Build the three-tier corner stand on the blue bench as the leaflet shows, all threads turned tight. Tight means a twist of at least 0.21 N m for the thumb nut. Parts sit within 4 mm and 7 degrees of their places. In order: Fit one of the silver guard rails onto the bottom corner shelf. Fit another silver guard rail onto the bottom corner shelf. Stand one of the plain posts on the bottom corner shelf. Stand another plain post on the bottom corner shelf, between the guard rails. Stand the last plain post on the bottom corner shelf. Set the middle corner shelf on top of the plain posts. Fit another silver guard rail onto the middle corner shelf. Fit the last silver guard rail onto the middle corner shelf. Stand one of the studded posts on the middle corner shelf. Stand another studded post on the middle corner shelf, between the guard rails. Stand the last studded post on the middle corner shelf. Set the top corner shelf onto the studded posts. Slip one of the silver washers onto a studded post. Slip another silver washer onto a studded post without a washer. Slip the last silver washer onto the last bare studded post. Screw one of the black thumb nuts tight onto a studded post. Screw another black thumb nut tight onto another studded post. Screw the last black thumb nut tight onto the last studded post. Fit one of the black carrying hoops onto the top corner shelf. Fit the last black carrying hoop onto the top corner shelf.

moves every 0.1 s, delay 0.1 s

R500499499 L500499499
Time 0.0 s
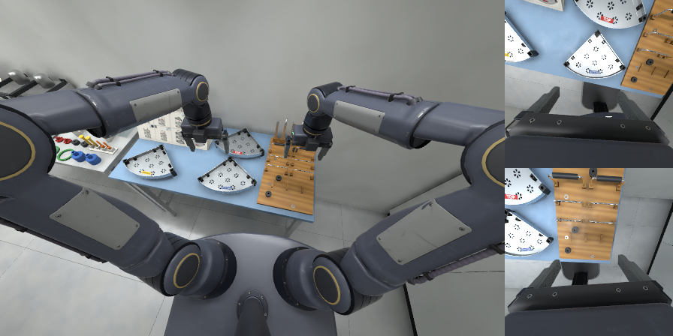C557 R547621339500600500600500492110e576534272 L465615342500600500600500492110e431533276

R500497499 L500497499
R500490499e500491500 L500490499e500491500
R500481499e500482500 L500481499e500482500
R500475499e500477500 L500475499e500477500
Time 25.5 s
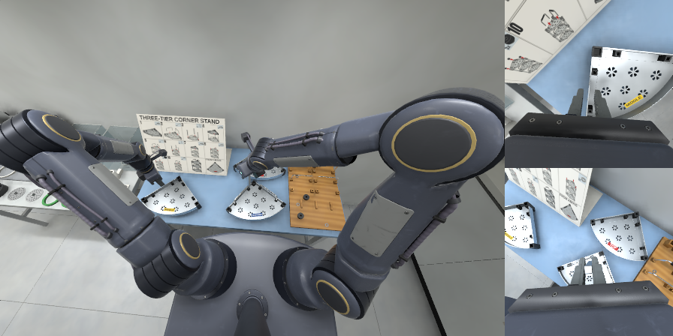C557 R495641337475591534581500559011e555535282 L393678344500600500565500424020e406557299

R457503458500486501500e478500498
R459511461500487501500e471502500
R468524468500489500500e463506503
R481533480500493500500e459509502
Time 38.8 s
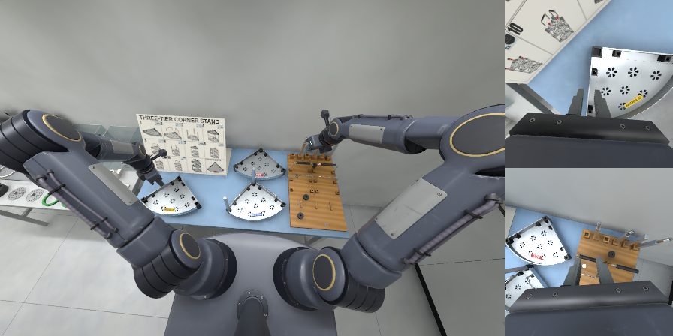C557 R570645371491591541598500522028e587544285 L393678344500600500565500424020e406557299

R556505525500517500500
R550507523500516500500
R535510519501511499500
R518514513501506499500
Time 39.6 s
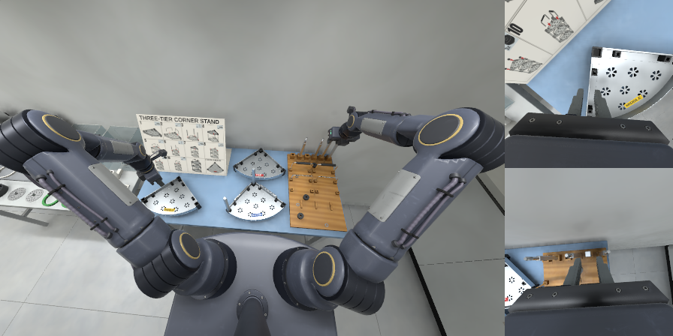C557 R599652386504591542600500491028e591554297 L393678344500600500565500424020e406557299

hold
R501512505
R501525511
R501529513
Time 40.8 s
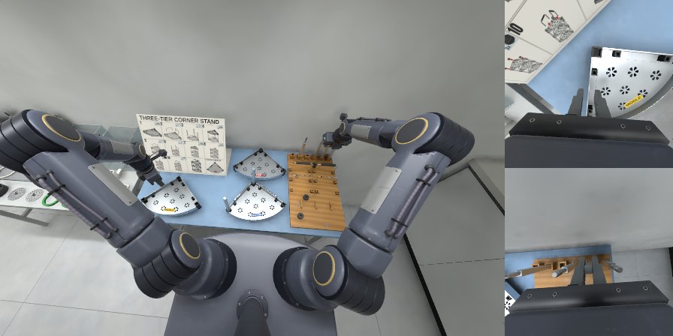C557 R599666392504591542600500492011e592564306 L393678344500600500565500424020e406557299

R500497499
R500482499
R500464499
R500447499
R500440499
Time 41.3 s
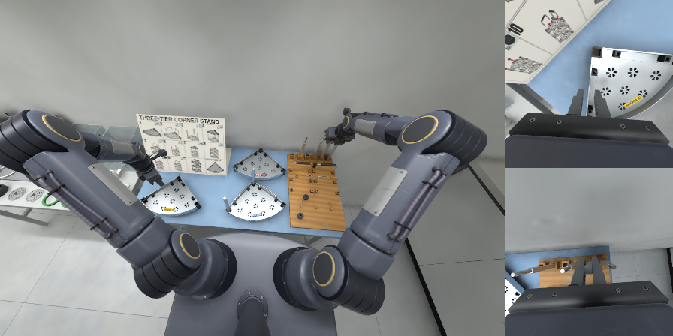C557 R599656392504591542600500492011e591560303 L393678344500600500565500424020e406557299

R500438499
R500438499
R497441496500498500500
R493445491500497500500
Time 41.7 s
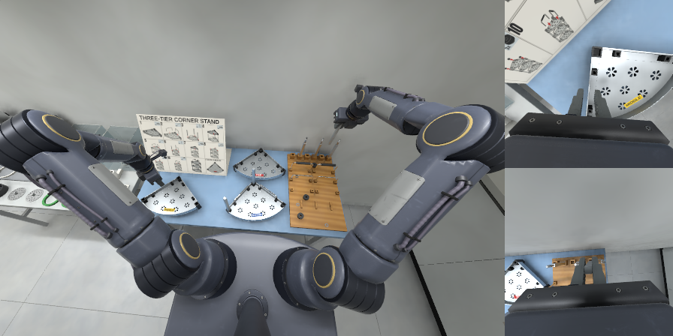C557 R599630392504591542600500492011e589551294 L393678344500600500565500424020e406557299

R483463481500493500500
R474481471500488500500
R467502461500485500500
R463516456500484500500
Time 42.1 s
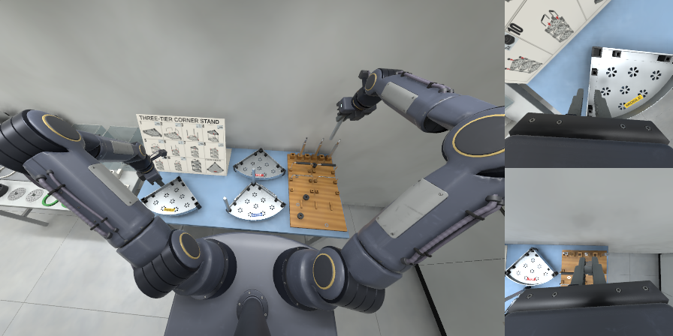C557 R591617383499590543600499505011e588544284 L393678344500600500565500424020e406557299

R461524455500483501500
R461524456499483501500
R462525456499483500500
R462525455500482500500
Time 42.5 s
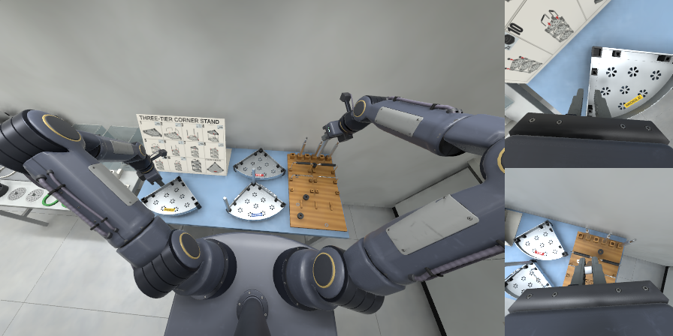C557 R574627365488591541596500529011e588538272 L393678344500600500565500424020e406557299

R462524455500483501500
R461524454500483501500
R461525454499483500500
R462525455499483500500
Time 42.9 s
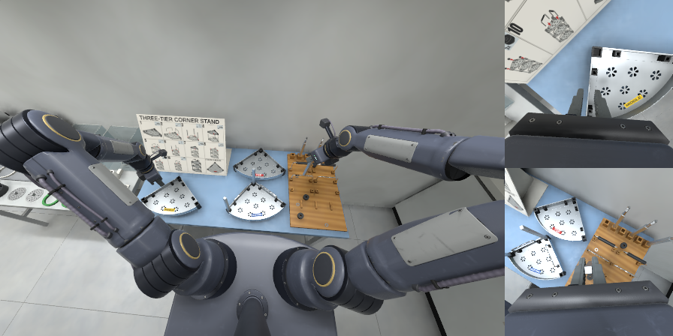C557 R558638346478590537586500552011e587536265 L393678344500600500565500424020e406557299

R462525455500482500500
R464525457500483500500
R468525462500486500500
R475524469499489501500
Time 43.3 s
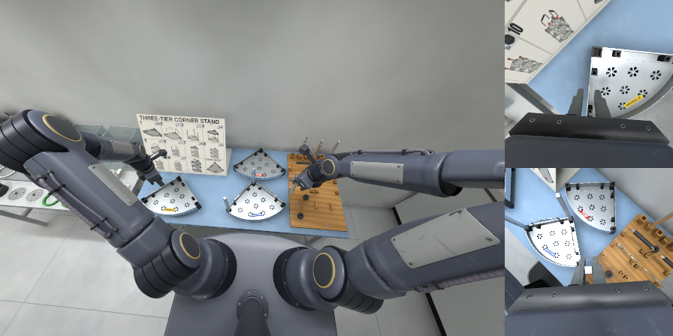C557 R542648328470591530570499571011e587536266 L393678344500600500565500424020e406557299

R486522482500493501500
R495520492500497500500
R499512497
hold
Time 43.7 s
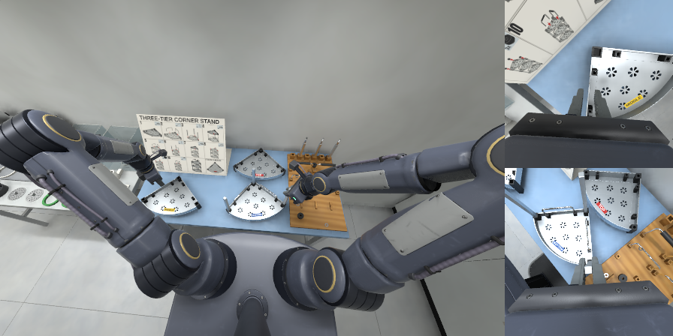C557 R537658322468591527564500577011e585538274 L393678344500600500565500424020e406557299

hold
hold
hold
R500502500
R500506500
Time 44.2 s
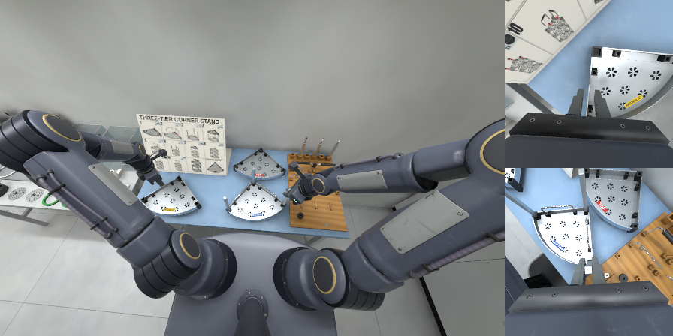C557 R537658322468591527564500577011e584538276 L393678344500600500565500424020e406557299

R500509500
R500510499
R501512499
R501513499
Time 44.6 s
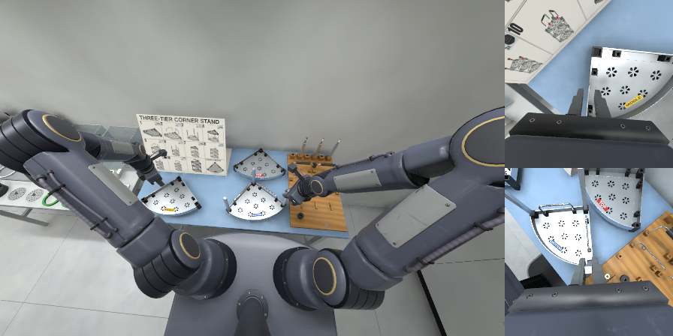C557 R537661322468591527564500576011e582539280 L393678344500600500565500424020e406557299

R501509499
hold
hold
hold
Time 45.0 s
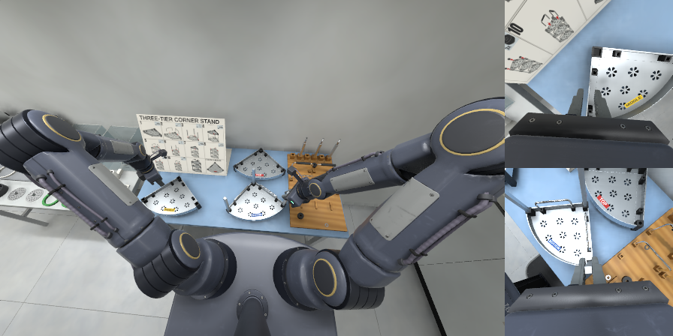C557 R537665322468591527564500576011e581541285 L393678344500600500565500424020e406557299

L501511499
L501521499
L501524498
L501519499
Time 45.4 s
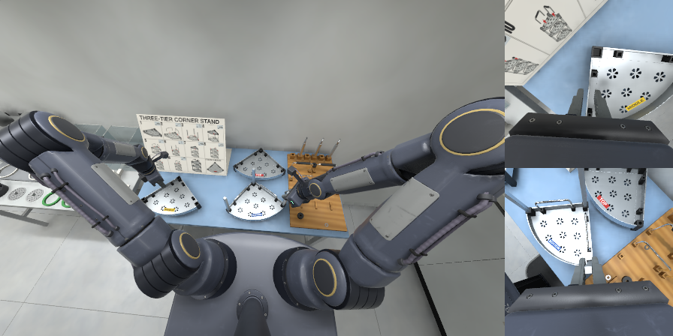C557 R537665322468591527564500576011e581541285 L393683344501600500565500424020e405560302

L500513499
R500501499500500500517 L500507499500500501480
L500503499
hold
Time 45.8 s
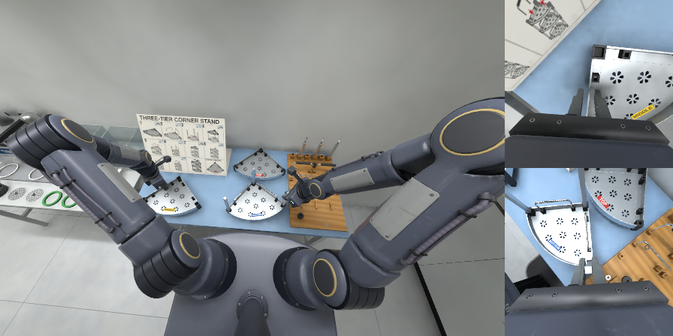C557 R537665322468591527564500576011e581541285 L393690344500600500565500424020e404564305

hold
hold
hold
R501499499
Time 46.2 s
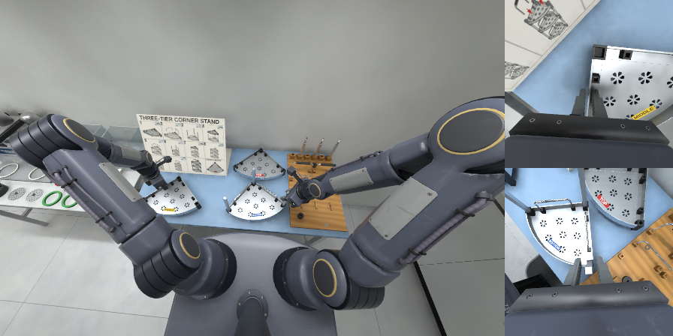C557 R537665322468591527564500576028e580541285 L393690344500600500565500424004e404564305

hold
R501497498 L501496499
R505484495 L501482499
R511470491 L501465499
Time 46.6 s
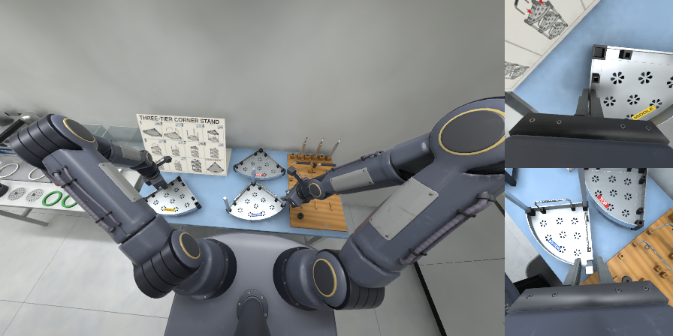C557 R537665322468591527564500577028e581541285 L393690344500600500565500424002e404564305

R517461488 L505452498
R518460488500499499500 L508448498
R519469497498495498500 L514448499
R519482510496491496504 L521451498499499499500
